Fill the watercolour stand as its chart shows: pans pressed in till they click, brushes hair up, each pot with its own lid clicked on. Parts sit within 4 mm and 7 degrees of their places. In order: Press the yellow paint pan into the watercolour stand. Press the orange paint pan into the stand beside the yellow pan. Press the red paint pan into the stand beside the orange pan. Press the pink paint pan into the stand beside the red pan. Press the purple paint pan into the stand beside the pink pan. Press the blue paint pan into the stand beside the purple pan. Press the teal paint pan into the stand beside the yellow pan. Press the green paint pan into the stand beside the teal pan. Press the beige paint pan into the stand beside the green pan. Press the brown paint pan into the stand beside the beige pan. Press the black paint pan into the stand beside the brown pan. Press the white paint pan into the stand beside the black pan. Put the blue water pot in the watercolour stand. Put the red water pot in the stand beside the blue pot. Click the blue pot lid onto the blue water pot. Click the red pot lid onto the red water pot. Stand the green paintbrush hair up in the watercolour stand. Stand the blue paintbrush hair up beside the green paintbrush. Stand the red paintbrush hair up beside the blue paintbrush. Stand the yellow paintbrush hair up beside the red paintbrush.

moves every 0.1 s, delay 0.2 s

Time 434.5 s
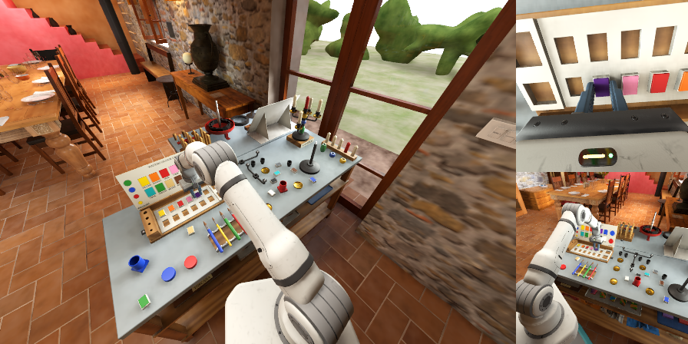C543 R419680396500600500422500438025e473573338

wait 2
R501497500500500499510
R501497500500500499508
hold
R500498500
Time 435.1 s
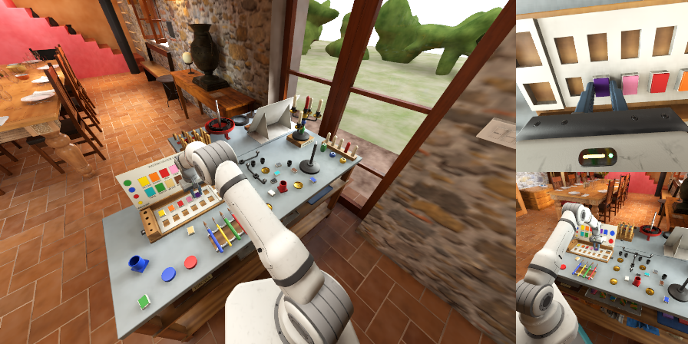C543 R419680396500600500422500438029e473572337

hold
hold
hold
hold
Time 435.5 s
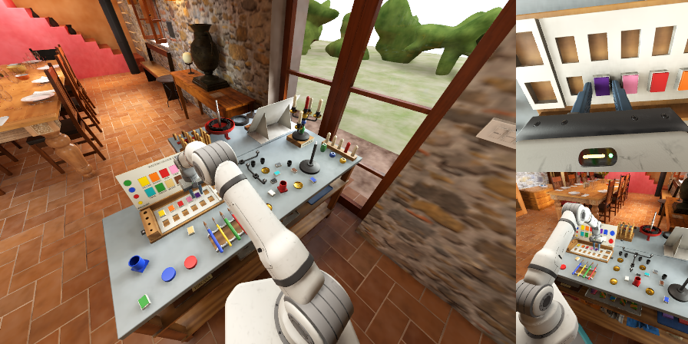C543 R419680396501600500422500438033e473573338

hold
R502487500
R507474501
R523470505500501500500
R540477508500501500511
R551487510500501500500
